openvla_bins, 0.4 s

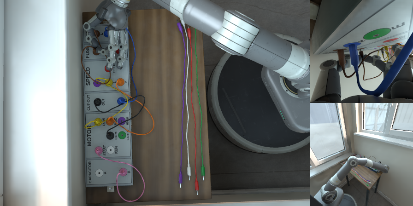R -200 -186 1341, -48 78 41, 73 61 -30, 2, tips 0 -11 156, 30 95 176, 0 14 164, -30 95 176. Base. Camera 1373, -1 -12 -99

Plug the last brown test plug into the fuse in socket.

128 128 125 128 128 128 0 128 128 128 128 128 128 128 128 128 128 128 128 128 128 128
